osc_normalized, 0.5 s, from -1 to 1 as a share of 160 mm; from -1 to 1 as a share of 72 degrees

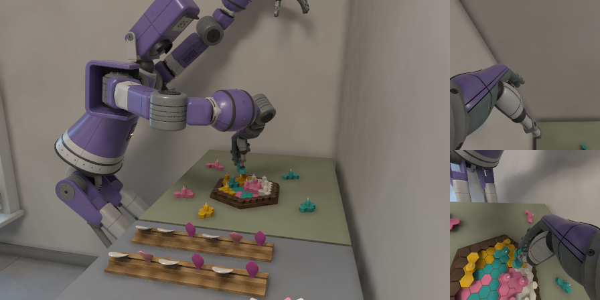R 465 -164 895, 0 1 -100, -47 88 0, 7, tips 15 35 124, 24 59 126, 6 56 126, -10 42 59. L 634 135 1399, 22 -21 -95, -96 -22 -18, 96, tips 15 12 123, 21 -106 124, 4 -106 125, -13 -107 122. Base. Camera 507 -1272 1251, -8 96 -27, 100 9 1

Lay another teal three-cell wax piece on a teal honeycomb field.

[0.019, -0.243, -0.056, 0.001, -0.002, 0.128, 1.00, -0.011, -0.003, -0.001, 0.000, 0.000, 0.000, 0.000, 0.000, 0.000, 0.000, 0.000, 0.000, 0.000, 0.000, 0.000, 0.000, 0.000, 0.000, -1.00, 0.000, 0.000, 0.000, 0.000, 0.000, 0.000, 0.000, 0.000, 0.000, 0.000, 0.000, 0.000, 0.000, 0.000, 0.000]
